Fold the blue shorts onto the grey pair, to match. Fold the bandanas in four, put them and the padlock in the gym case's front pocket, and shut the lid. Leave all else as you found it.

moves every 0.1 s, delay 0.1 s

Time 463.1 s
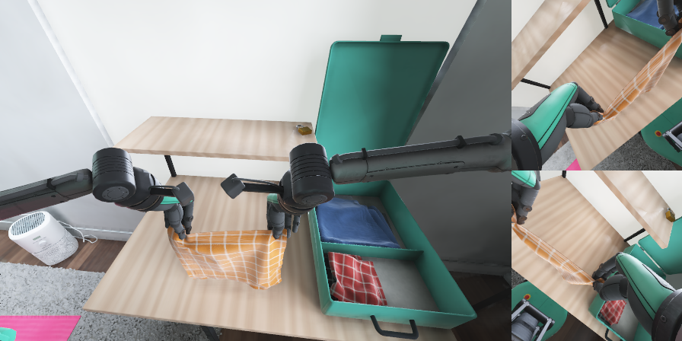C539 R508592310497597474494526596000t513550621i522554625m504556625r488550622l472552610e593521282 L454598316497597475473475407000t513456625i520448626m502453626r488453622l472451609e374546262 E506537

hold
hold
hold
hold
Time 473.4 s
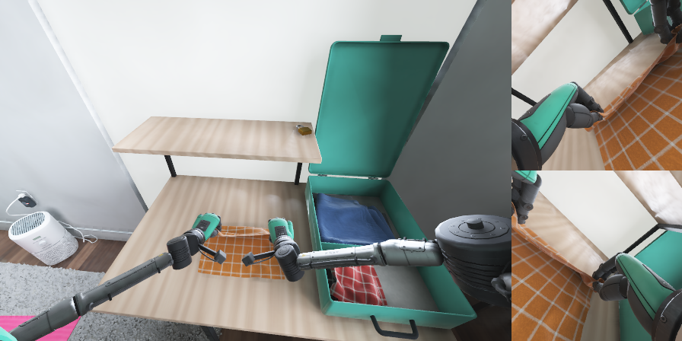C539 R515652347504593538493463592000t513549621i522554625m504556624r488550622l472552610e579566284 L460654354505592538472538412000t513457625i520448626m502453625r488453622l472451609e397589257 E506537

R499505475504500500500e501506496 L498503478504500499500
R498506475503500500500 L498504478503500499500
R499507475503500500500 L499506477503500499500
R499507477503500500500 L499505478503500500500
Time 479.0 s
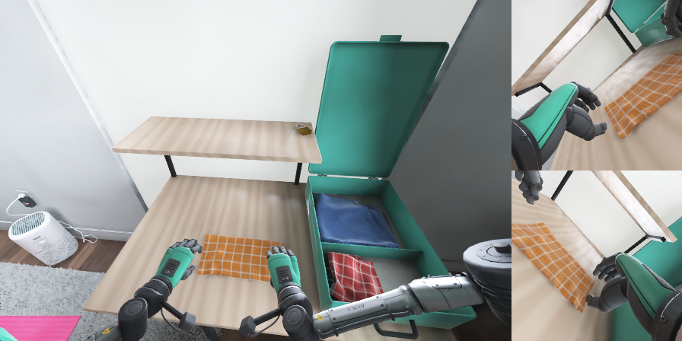C539 R512646318504591542481460589041t515519624i521575625m504575625r487576622l472577610e588571276 L447646326506585552473551418035t515478624i521428625m504428625r487427622l473426609e386581224 E506537

R497490505493491498500t500497500i500502500m500502500r500502500l500502499 L484489514498502501500t500501500i500499500l500499500
R497491506493491498500 L483490514498501501500
R497490506493491498500t500498500i500502500m500502500r500503500l500502500 L483490513498501501500t501501500l500499500
R497490506493491498500e503479507 L483489514497502501500
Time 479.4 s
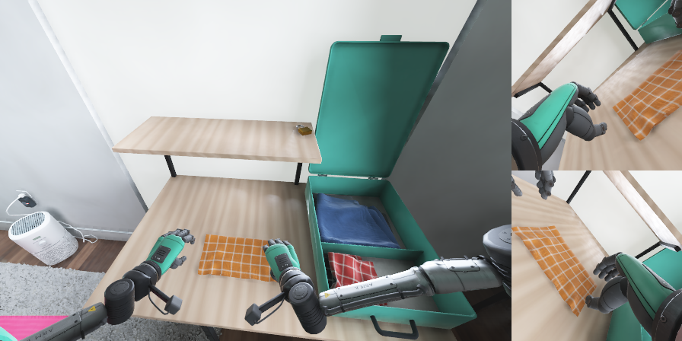C539 R511642319502595533469470590047t514516624i521577625m504577625r487578622l472580609e592563278 L440641331506587549471548417036t514479624i521427625m504427625r487427622l472425609e380574230 E506537

R497490506494491498500t501498500i500502500m500502500r500502500l500502500 L483490514497502501500t500501500i500499500m500499500r500499500l500499500
R496491506494490498500 L483490514497501502500t500501500
R496491505493491497500t500498500i500502500m500502500r500502500l500502500 L483490513498501502500t500501500
R497491505493491497500t500498500l500502500 L484489513498502501500
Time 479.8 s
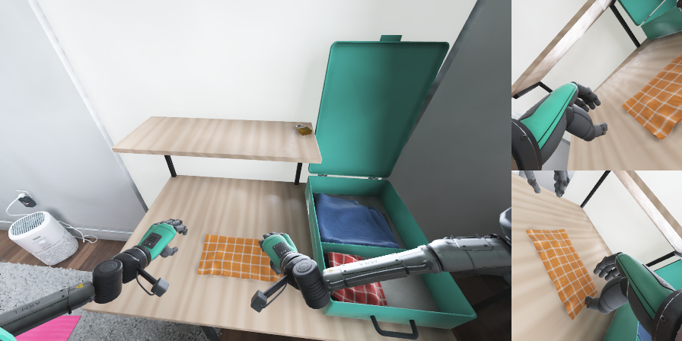C539 R509638322501597524456479587050t515514624i521579625m504580626r487580622l472582609e593555280 L433637337505589545468544416038t515480624i521426625m504426625r487426622l472424609e375566237 E506537

R497492505494492498500i500502500m500502500r500502500l500502500 L485491512498502501500
R498493505495494499500 L488492510498501501500
R498494504496495499500 L491494508t500501500m500499500l500499500
L494496504499500500500
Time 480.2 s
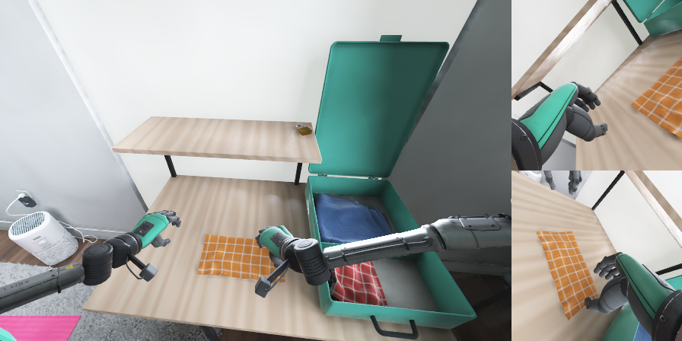C539 R508635323501599516447487584054t515513624i521581625m504582625r487582622l472584609e593548283 L428633342505590543465542416039t515480624i521426625m504426625r487426622l472424609e372558242 E506537

R499498500499498500500 L497498502
R500499500
hold
hold
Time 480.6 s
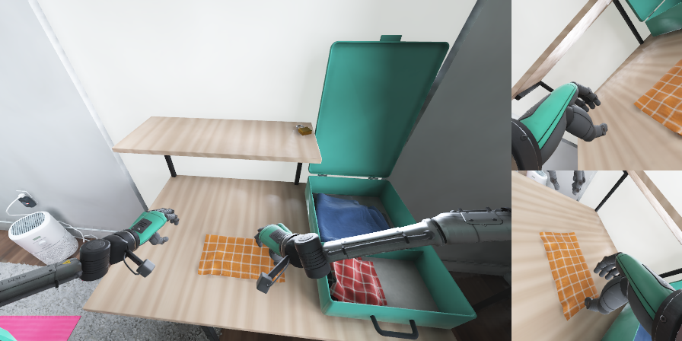C539 R508635324501599514444489582054t515513624i521582625m504582625r487582622l472584609e592546283 L427632343505591542465541416040t515481624i521426625m504425625r487426622l472423609e372557243 E506537

hold
Re502504498
Re507515492
R499499499e511527485
Re512532481
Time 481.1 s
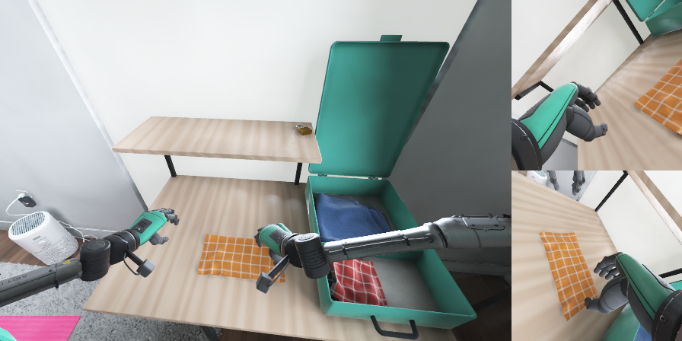C539 R508635324501599514444489582054t515513624i521582625m504582625r487582622l472584609e594548282 L427632343505591542465541416040t515481624i521426625m504425625r487426622l472423609e372557243 E506537

Re510532481
R500500500e507532481
R499500501e505531480
R499499501e503530479
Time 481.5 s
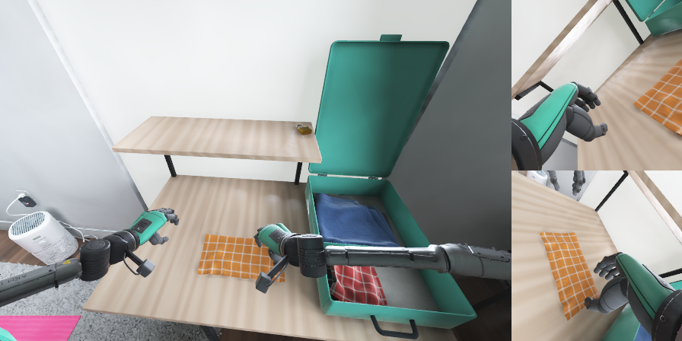C539 R507634323502599514444489582054t515513624i521582625m504582625r487582622l472584609e598561274 L427632343505591542465541416040t515481624i521426625m504425625r487426622l472423609e372556243 E506537

Re501529478
Re499529478
R500499500e497527478
Re497520484
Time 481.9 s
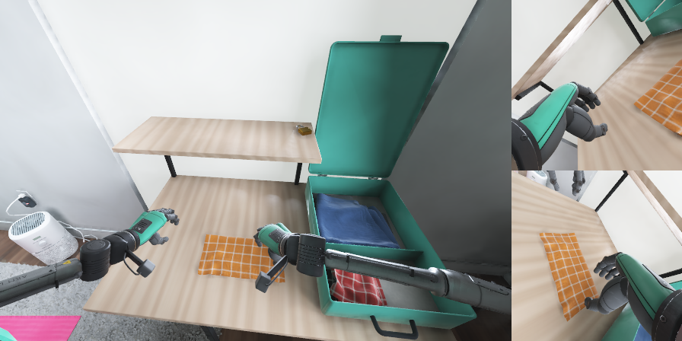C539 R508635324502599514444490582054t515513624i521582625m504582625r487582622l472584609e598573266 L427632343505591542465541416040t515481624i521426625m504425625r487426622l472423609e372557243 E506537

hold
hold
hold
R499500500
R498501501500499500500t500499500
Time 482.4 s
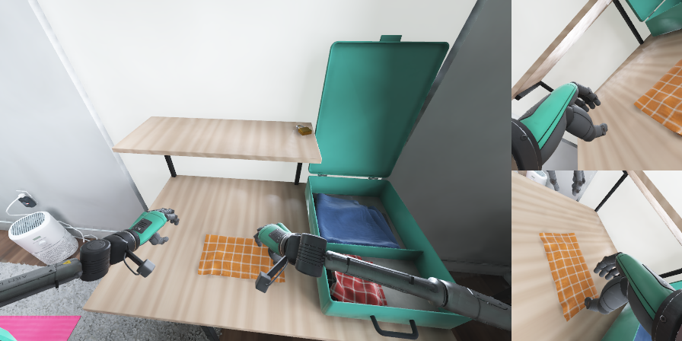C539 R508635324502599514444489582054t515513624i521582625m504582625r487582622l472584609e597578262 L427632343505591542465541416040t515481624i521426625m504425625r487426622l472423609e372557243 E506537

R496503502499496500500
R494504504499492500500i500501500m500501500r500501500l500501500
R492506506498489499500
R489508508498487499500t500499500
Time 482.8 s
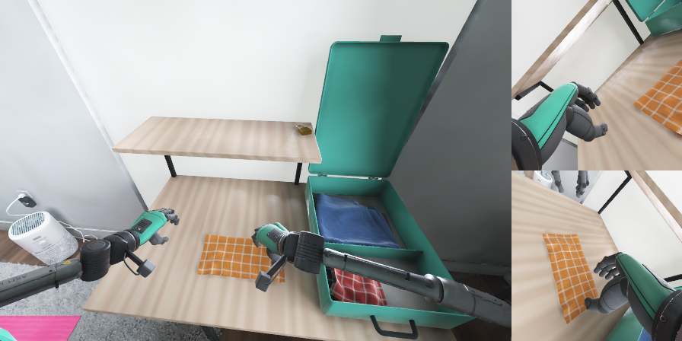C539 R506636324501599513439490579055t515512624i521582625m504582625r487582622l472585609e596578263 L427632343505591542465541416040t515481624i521426625m504425625r487426622l472423609e372557243 E506537

R487509509498485499500
R486510509498484499500t500499500i500501500m500501500r500501500l500501500
R486510509498484499500
R487509509497484499500t500499500
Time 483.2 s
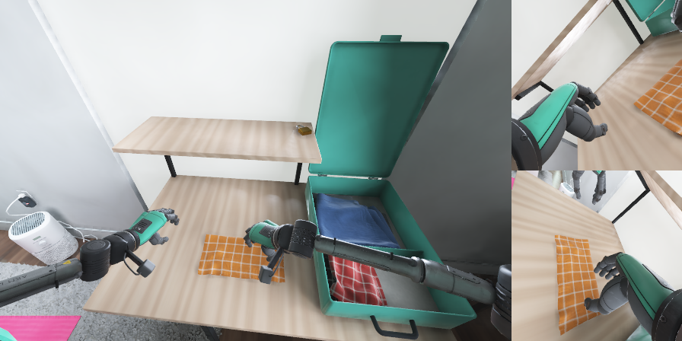C539 R501640328501599510424494565057t515511624i521583625m504583625r487583622l472586609e592575270 L427632343505591542465541416040t515481624i521426625m504425625r487426622l472423609e372557243 E506537

R487509509497484500500
R486510509498484500500t500499500i500501500m500501500r500501500
R486511509498484499500
R487512509498484499500
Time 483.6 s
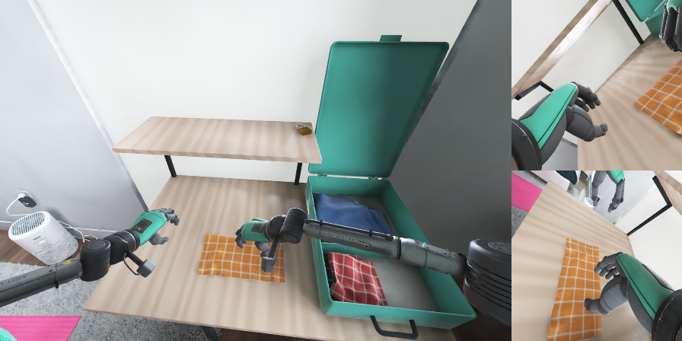C539 R495644332500600506411497546058t515510624i521583625m504583625r487584622l472586609e585571278 L427632343505591542465541416040t515481624i521426625m504425625r487426622l472423609e372557243 E506537

R488514509498485499500
R488518508498486500500
R489520507498487500500
R491522505498488500500
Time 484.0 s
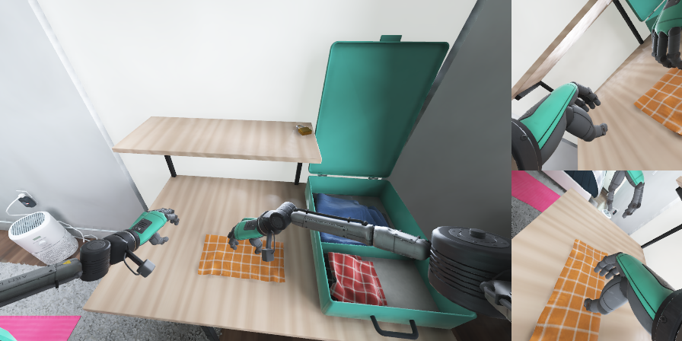C539 R490650335500600503403499526059t515510624i521584625m504584625r487584622l472586609e575572282 L427632343505591542465541416040t515481624i521426625m504425625r487426622l472423609e372557243 E506537

R492519504499491500500
R494515502500493500500
R496509502500495500500
R498505501
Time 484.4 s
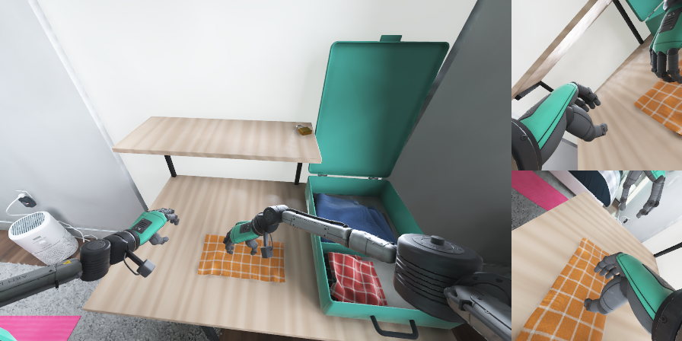C539 R487658337500600501401500512059t515510624i521584625m504584625r487584622l472586609e564577282 L427632343505591542465541416040t515481624i521426625m504425625r487426622l472423609e372557243 E506537

hold
hold
hold
hold
R501501500
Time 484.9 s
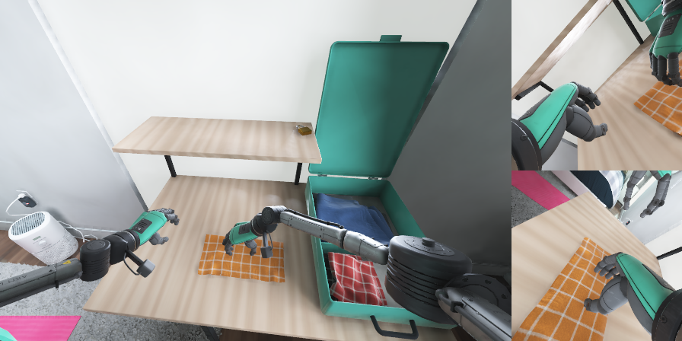C539 R486660337500600500400500510059t515510624i521584625m504584625r487584622l472586609e562578282 L427632343505591542465541416040t515481624i521426625m504425625r487426622l472423609e372557243 E506537

R502504500
R503507499
R503508499
R502507499
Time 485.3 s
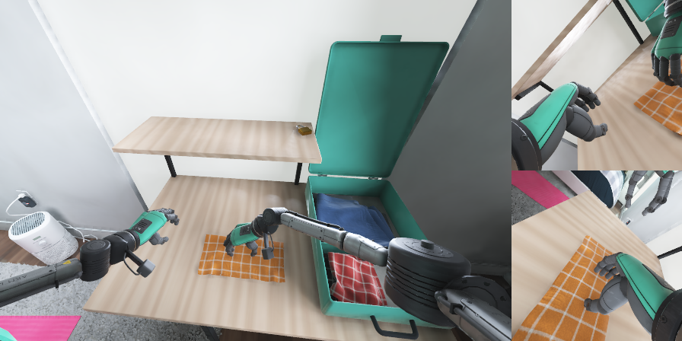C539 R487662337500600500400500510059t515510624i521584625m504584625r487584622l472586609e561578282 L427632343505591542465541416040t515481624i521426625m504425625r487426622l472423609e372557243 E506537

R501505500
R501503500
hold
hold
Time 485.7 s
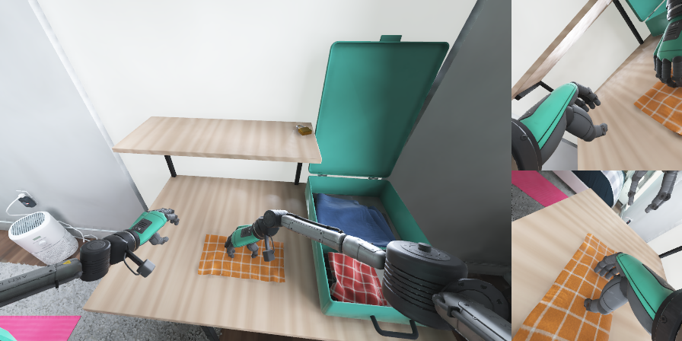C539 R487664337500600500400500510059t515510624i521584625m504584625r487584622l472586609e561579281 L427632343505591542465541416040t515481624i521426625m504425625r487426622l472423609e372557243 E506537

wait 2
R500501500
R500503500
R500504499
R500504499
hold
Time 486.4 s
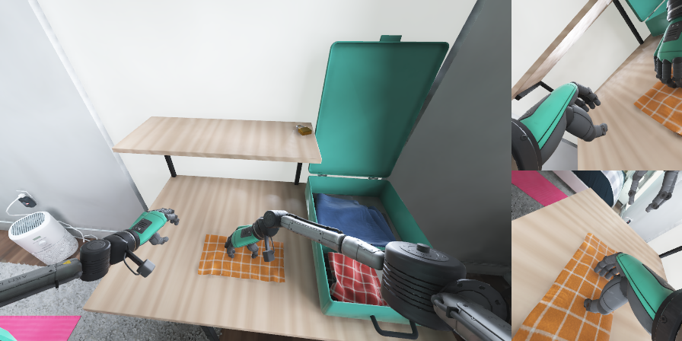C539 R487664337500600500400500510059t515509624i521584625m504584625r487584622l472586609e560580281 L427632343505591542465541416040t515481624i521426625m504425625r487426622l472423609e372557243 E506537

hold
hold
R501503499t500504500i500498500m500499500r500494500l500494500
Rt501510500i499495500m500498500
Rt501515499i499492500m500496500l500495500
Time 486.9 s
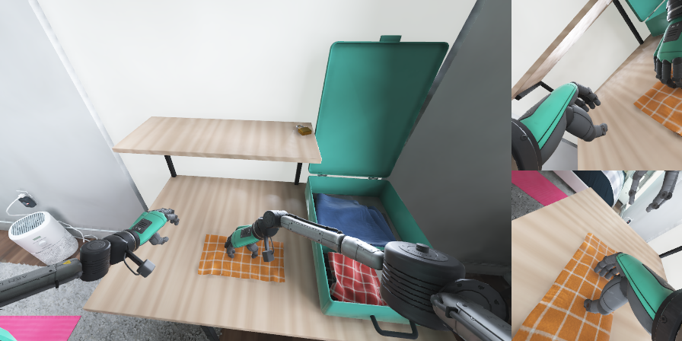C539 R487664337500600500400500510059t515509624i521584625m504583625r487583622l472585609e560580281 L427632343505591542465541416040t515481624i521426625m504425625r487426622l472423609e372557243 E506537

Rt501515499i500493500r500497500l500498500
Rt501519497i500491499m500493499r500496500l500497500
Rt501512498m500494499r500494500l500495500
Ri500493499m500494500r500494500l500494500
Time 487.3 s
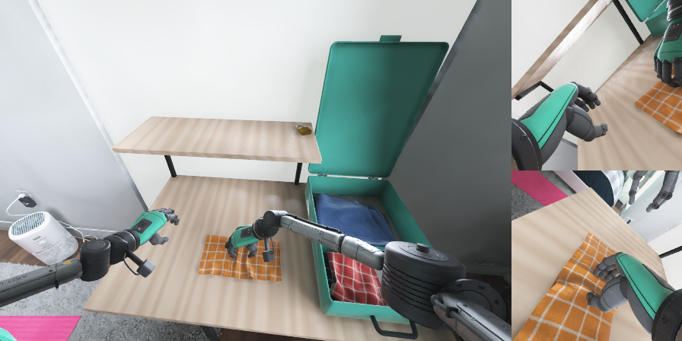C539 R487664337500600500400500510038t516524623i521575625m504579625r487577622l472579609e560580281 L427632343505591542465541416040t515481624i521426625m504425625r487426622l472423609e372557243 E506537

Rt500500501i500496500m500496500r500494500l500494500
R501502500t499496502i500498501m500497501r500495500l500495500
R501503500t499495502i500500501l500496500
Rm500498500r500497500l500497500
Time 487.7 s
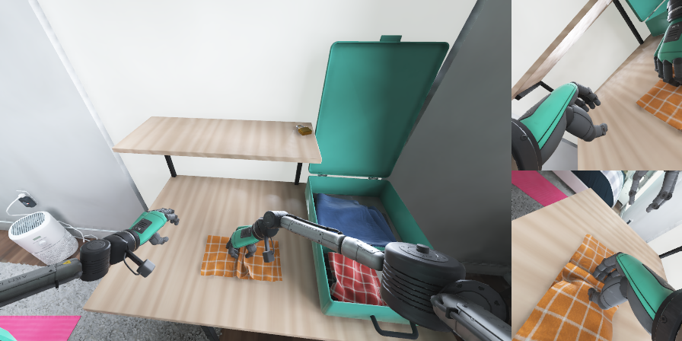C539 R487664337499600500400499510026t516530623i521570625m504572624r487570622l472572609e560580281 L427632343505591542465541416040t515481624i521426625m504425625r487426622l472423609e372557243 E506537

Rm500498500r500497500l500497500
Rt499496501m500499500r500498500l500499500
Rt499494501i500502500m500501500r500503500l500503500
Rt499492501i500504500m500502500r500507500l500507500
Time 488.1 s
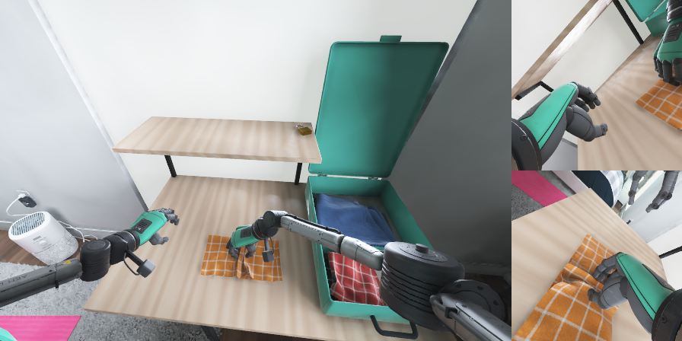C539 R487664337499600500400499510026t516529623i521569625m504571625r487566622l472568609e560580281 L427632343505591542465541416040t515481624i521426625m504425625r487426622l472423609e372557243 E506537

Rt499491501m500503500r500507500l500507500
Rt499491502i500504501m500502501
R502503499t499491502
Rt500497501i500501500r500496500l501496500
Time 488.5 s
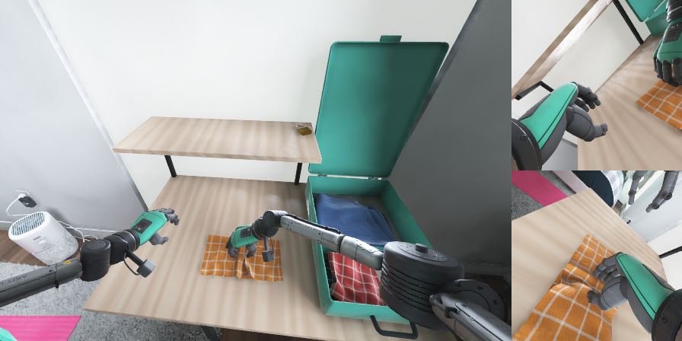C539 R487664337499600500400499510034t515525624i521573625m504573625r487574622l472576609e560580281 L427632343505591542465541416040t515481624i521426625m504425625r487426622l472423609e372557243 E506537

Rt500505499i500497499m500499499r500494500l501494500
Rt501511498i500494499m500497499
Rt501513497i500493499m500497499l500498500
Rt502517495i500491498m500495499
